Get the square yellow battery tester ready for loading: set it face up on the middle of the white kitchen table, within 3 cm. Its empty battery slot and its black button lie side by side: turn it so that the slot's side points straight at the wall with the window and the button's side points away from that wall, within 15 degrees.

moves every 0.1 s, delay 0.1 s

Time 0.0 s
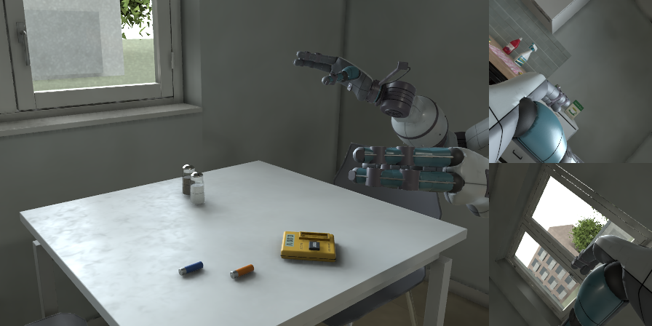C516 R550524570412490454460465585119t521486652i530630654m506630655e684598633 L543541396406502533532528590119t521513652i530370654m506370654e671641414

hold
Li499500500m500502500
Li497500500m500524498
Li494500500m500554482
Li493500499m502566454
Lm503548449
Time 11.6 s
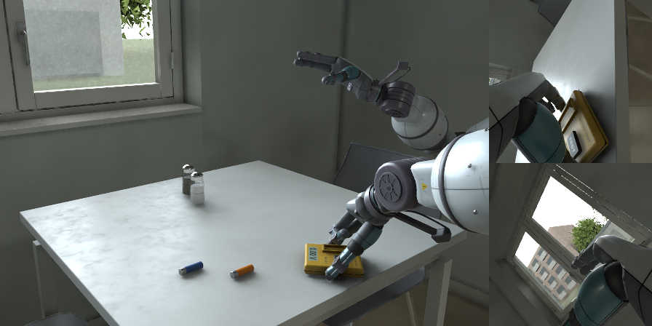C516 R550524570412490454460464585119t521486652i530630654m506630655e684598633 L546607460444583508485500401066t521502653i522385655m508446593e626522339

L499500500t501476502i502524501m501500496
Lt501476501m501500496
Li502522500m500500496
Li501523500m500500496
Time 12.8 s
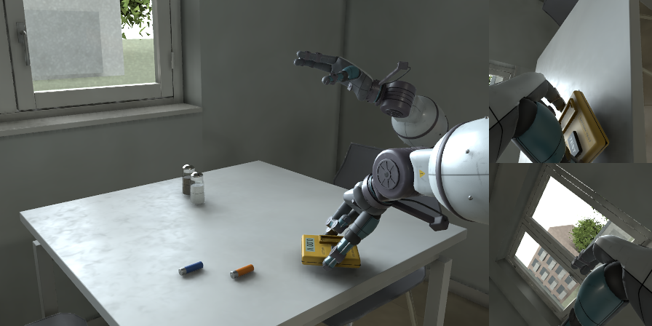C516 R550523570412490454460464584119t521486652i530630654m506630655e684598633 L544601462444583506489500401064t522500654i521386655m509445580e624520341

L468492541500483500500e449484539
L464494546500481501500e445488546
Re501500501 L463496549500480501500e445494552
Re501499501 L462498549500480501500e448498555
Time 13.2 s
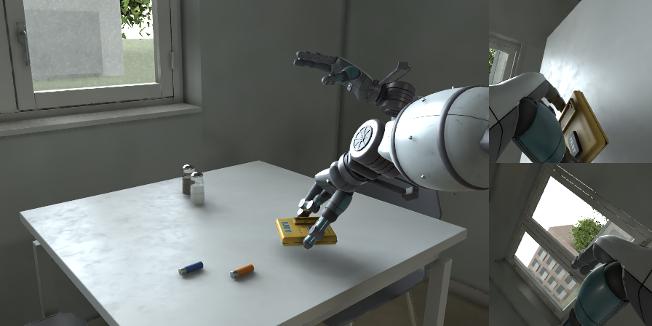C516 R549524570412490454460464585119t521486652i530630654m506630655e684598633 L532597476445583494510499401064t522500654i521386655m509445579e605514355

L462499549500480501500e451499559
L462500548500481501500e455502561
L462501547501481501500e460503562
L464504544500482501500
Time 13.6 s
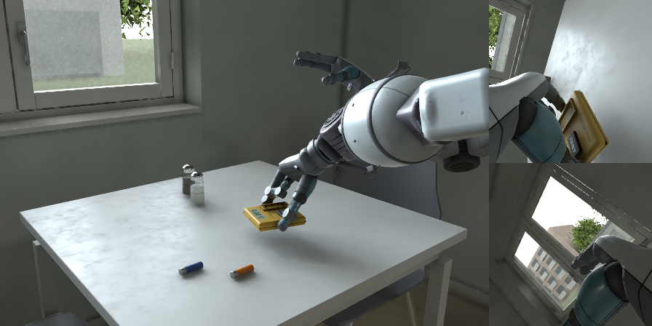C516 R549523570412490454460464585119t521486652i530630654m506630655e684597633 L517596495449583479537499407064t522500654i521386655m509445579e585513378

L467504540500483501500
L472508534500486501500
L479512526500490501500
L485515518500494501500
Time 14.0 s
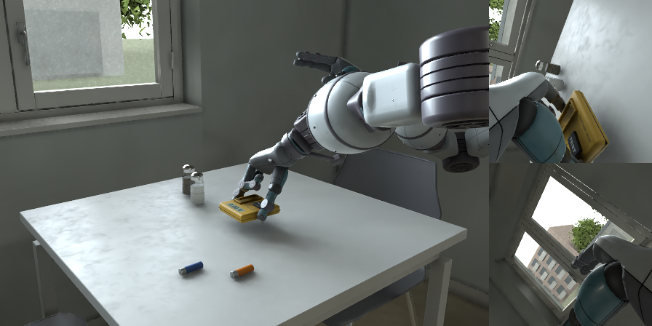C516 R549524570412490454460465585119t521486652i530630654m506630655e684598633 L504599510455583468557499418064t522500654i521386655m509445579e573514402

L492515509500496501500
L497512503e497511507
L499506500
hold
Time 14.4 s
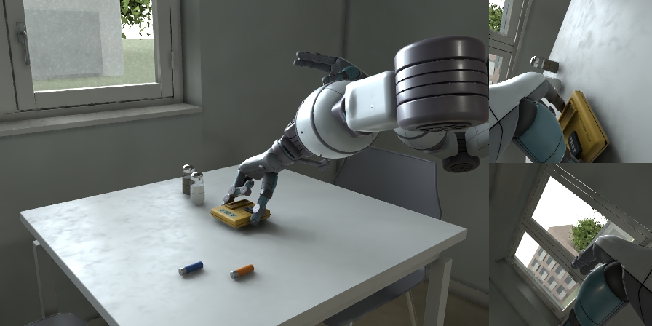C516 R549524570412490454460465585119t521486652i530630654m506630655e684598633 L499604515457583465563500422064t522500654i521386655m509445579e570517410

hold
hold
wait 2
L501501499
L501503500
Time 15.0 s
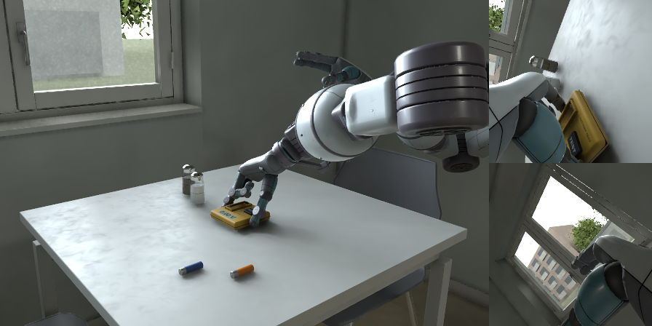C516 R549524570412490454460464585119t521486652i530630654m506630655e684598633 L499605515456583465563500422064t522500654i521386655m509445579e570518410

L500505500
L500505500
L500499500
hold
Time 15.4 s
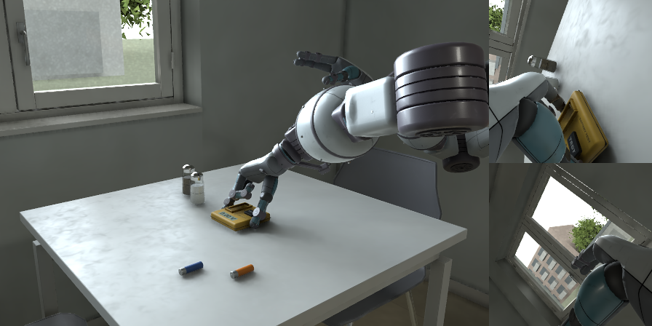C516 R550523570412490454460464585119t521486652i530630654m506630655e684598633 L500606515456583465563500422064t520500654i521386655m509445579e569519410

hold
hold
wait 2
L500501500t500483501i502517501
Lt500494501i501506501
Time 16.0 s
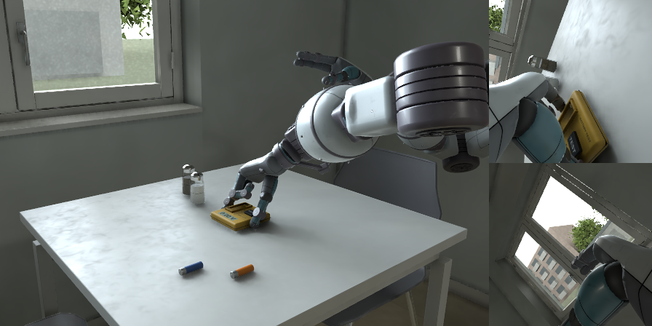C516 R550524570412490454460464585119t521486652i530630654m506630655e684598633 L500606515456583465563500422064t521500654i521386655m509445579e569519410

Lt500501500i499500500
L500502500i499499500
hold
L500500499t501500500i500499500
L500496499t501502500i500498500
L500490499t501507500i501493500m500501504
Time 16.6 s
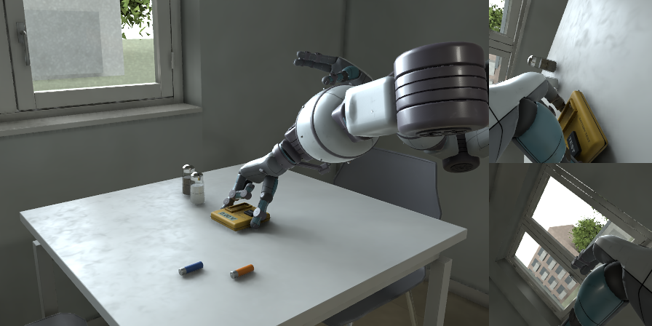C516 R550524570412490454460464585119t521486652i530630654m506630655e684598633 L500606515456583465563500422068t521503654i521383655m509445579e569519410

L501481500t501508499i501490499m500501508
L503473499t500505499m500502509
L508465497i500497499m500500508
L514460494m500500506e507481485
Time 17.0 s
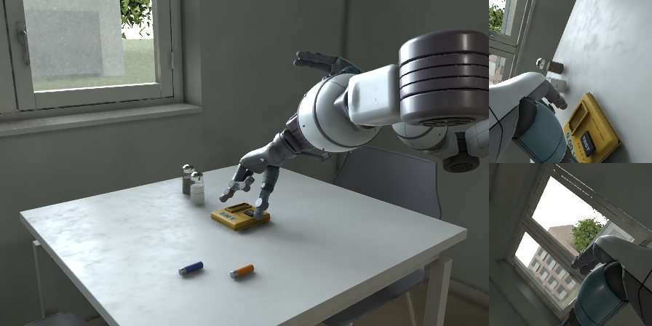C516 R550524570412490454460464585119t521486652i530630654m506630655e684598633 L500598515456583465563500422080t522510653i522374654m509447587e570515409

L522460492m500499504e509481481
L526464489e509483480
L524469491
L521478492m500500501
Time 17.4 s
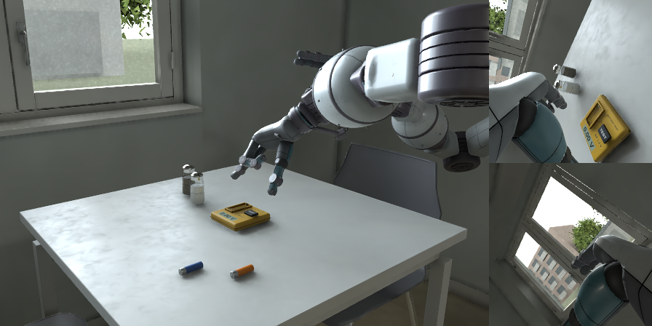C516 R550523570412490454460464584119t521486652i530630654m506630655e685597633 L509582511456583465562501422080t521510653i521373654m509446592e574507402

L514483495
L509489496
L504495498
hold
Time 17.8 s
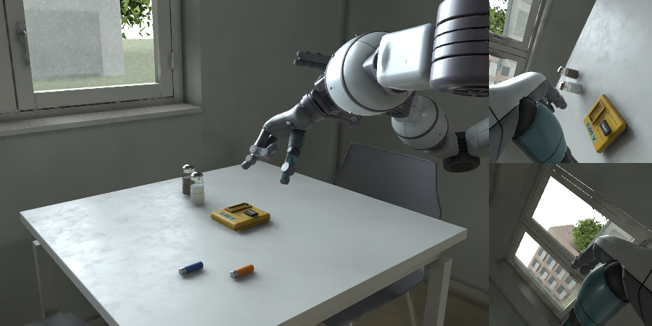C516 R550524570412490454460464584119t521486652i530630654m506630655e684598633 L514576509456583465563501422080t521510653i521373654m509446593e576503398

hold
L500500500
hold
hold
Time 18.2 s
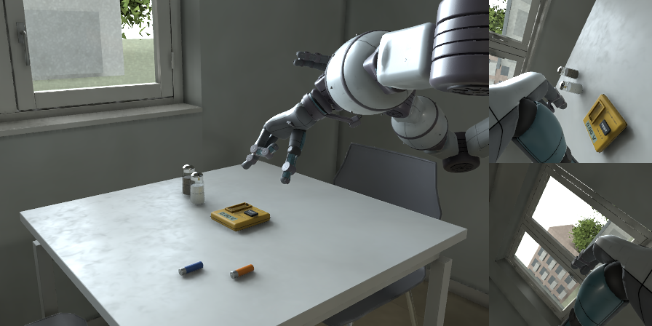C516 R550524570412490454460464585119t521486652i530630654m506630655e684598633 L515576509456583465563500422080t521510653i521373654m509446593e576503398

hold
hold
hold
hold
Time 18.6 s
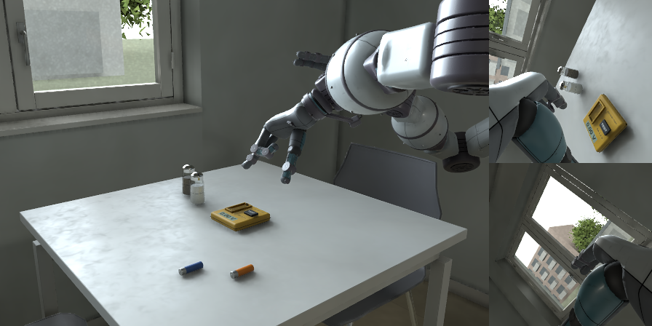C516 R550524570412490454460464585119t521486652i530630654m506630655e684598633 L515576509456583465563500422080t521510653i521373654m509446593e576503398

hold
hold
hold
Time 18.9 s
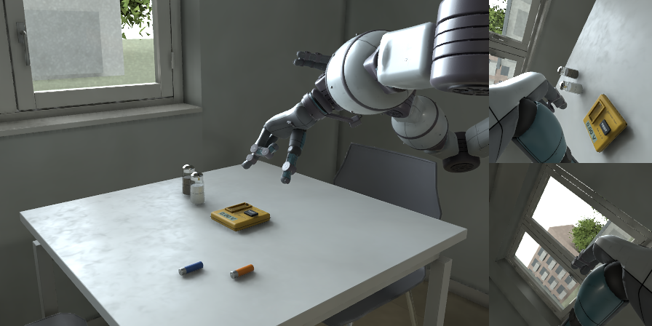C516 R550524570412490454460464585119t521486652i530630654m506630655e684598633 L515576509456583465563500422080t521510653i521373654m509446593e576503398

hold
hold
hold
hold
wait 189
done
